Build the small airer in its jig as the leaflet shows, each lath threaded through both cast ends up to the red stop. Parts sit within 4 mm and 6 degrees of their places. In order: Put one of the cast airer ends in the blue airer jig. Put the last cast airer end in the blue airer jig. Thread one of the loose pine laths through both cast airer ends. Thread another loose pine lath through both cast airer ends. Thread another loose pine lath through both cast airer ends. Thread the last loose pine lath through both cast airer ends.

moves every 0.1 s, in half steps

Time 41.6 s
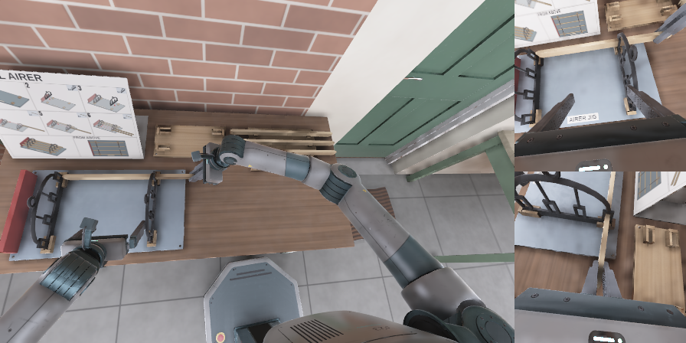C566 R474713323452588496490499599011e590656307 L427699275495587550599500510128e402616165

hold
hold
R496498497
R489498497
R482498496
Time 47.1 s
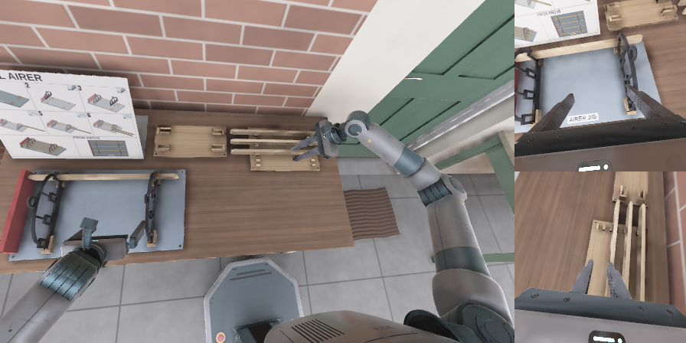C566 R571704352451587495489499599034e673648303 L427699275495587550599500510128e402617164

R654498541
R654498541
R652500540
R649500539
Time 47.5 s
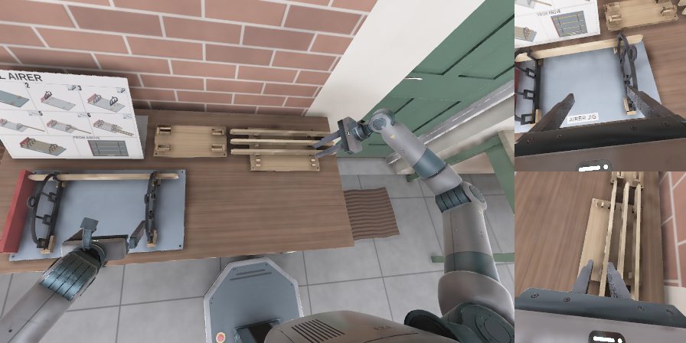C566 R594704359450586495489500599034e684645296 L427699275495587550599500510128e402617164

R635500534
R609498529
R579498520
R547498511
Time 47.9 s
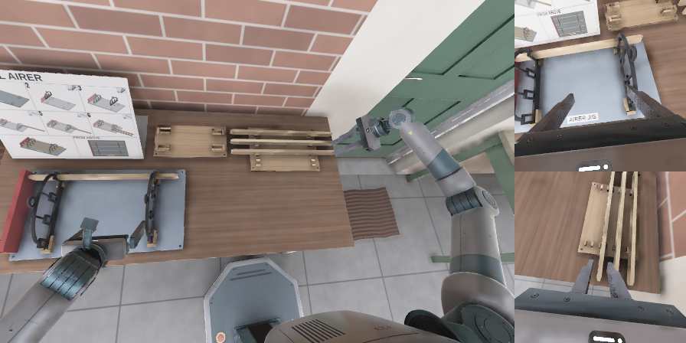C566 R615704365450586495489500599034e689643293 L428699275495587550599500510128e402617164

hold
hold
hold
hold
hold
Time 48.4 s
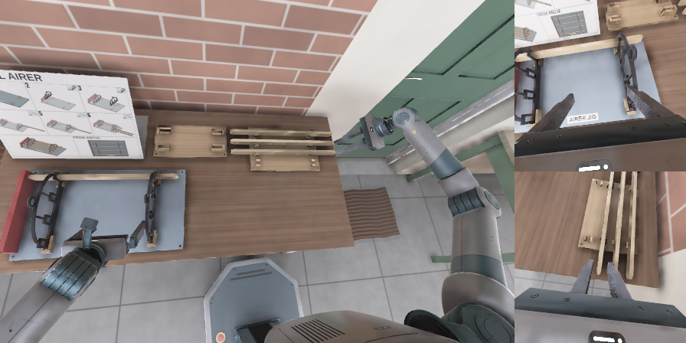C566 R618704366450586495489500599034e690643293 L427699275495587550599500510128e402617165

R495510498
R489524497
R480540497
R476550497
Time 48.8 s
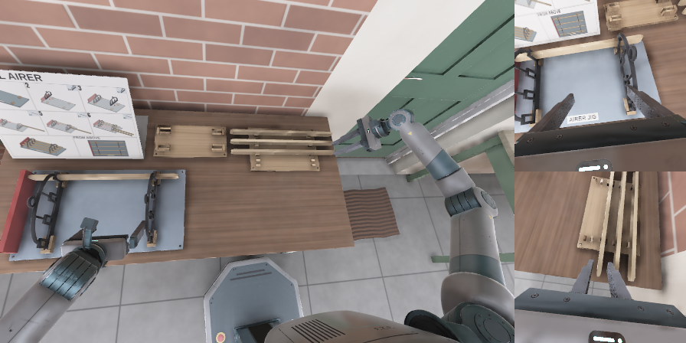C566 R617707365450587495489500599034e689644293 L428699275495587550599500510128e402617165

R471554497
R470554496
R474548494
R479538495
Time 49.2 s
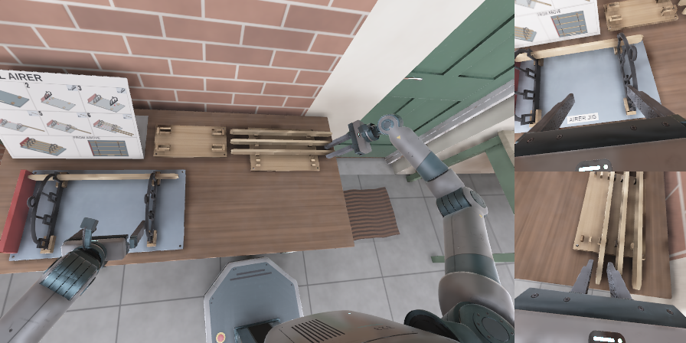C566 R612716365450587495489500599034e686648294 L427699275495587550599500510128e402617165

R486526496
R492514498
hold
R499500498501500502466
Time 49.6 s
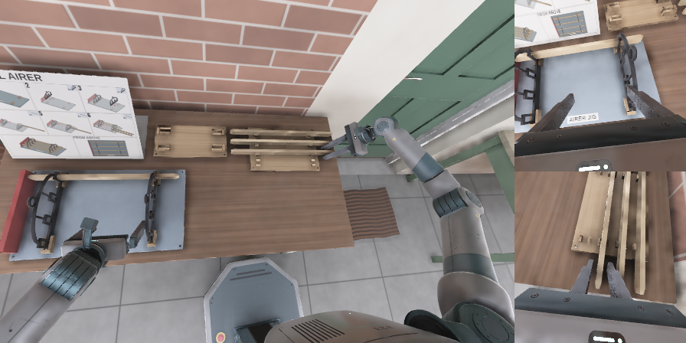C566 R610719365450587495489500599034e684650294 L427699275495587550599500510128e402617164

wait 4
R502498499500500500500
hold
hold
R501482497
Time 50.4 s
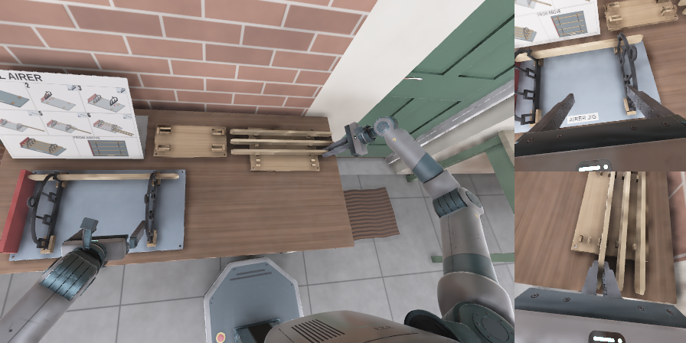C566 R610719365450586495489500599011e684650294 L427699275495587550599500510128e402617164

R501464497
R502446499
R502440499
R501452497
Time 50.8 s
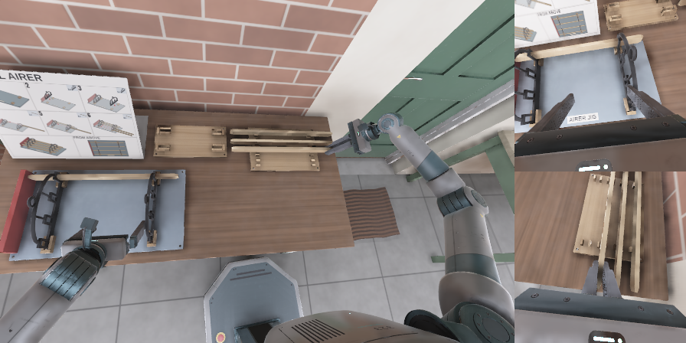C566 R611712365450587495489499599011e686647294 L427699275495587550599500510128e402617164

hold
hold
hold
hold
R489498483
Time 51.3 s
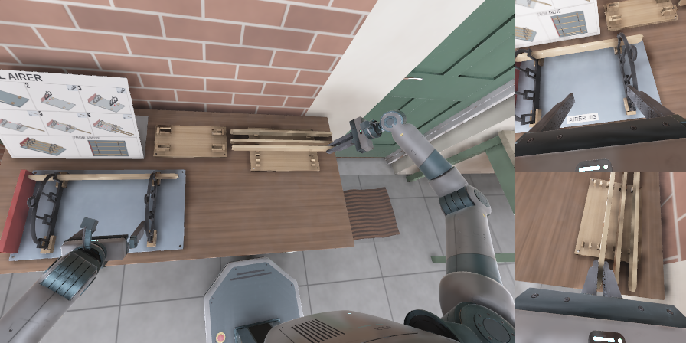C566 R610709365450587495489500599011e686646294 L427699275495587550599500510128e402617164

R475500466
R454502441
R437502418
R423500401
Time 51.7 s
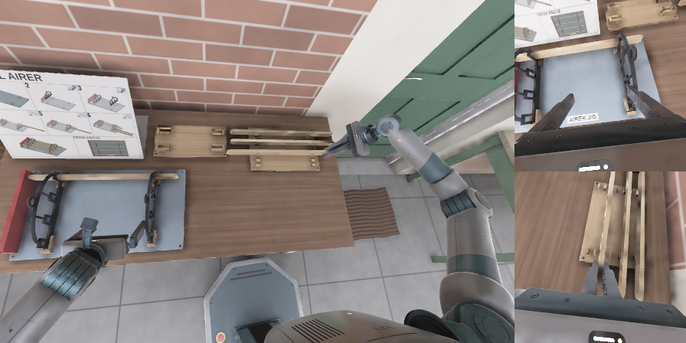C566 R605710358451587495490499599011e688647292 L428699275495587550599500510128e402617164

R413500390
R410502385
R408502382e500516491
R408504382e493518495
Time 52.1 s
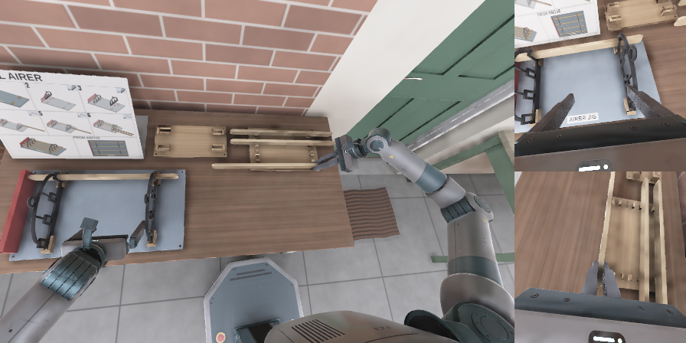C566 R592710342451587496490499599011e690649290 L427699275495587550599500510128e402617165

R406502382498498505500
R406502382
R405502388
R399504402
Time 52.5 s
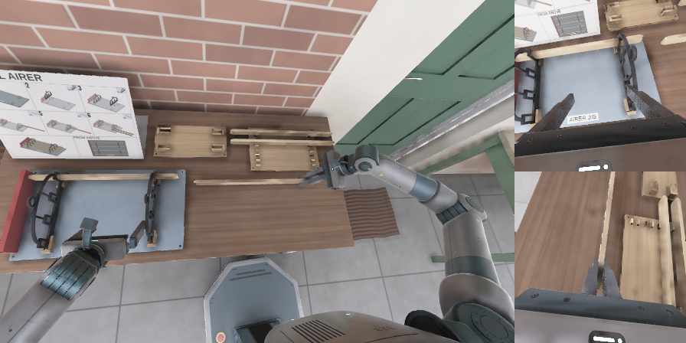C566 R577711324450586495489499599011e687653290 L427699275495587550599500510128e402616165

R393504421
R389504447
R390504465
R404504479
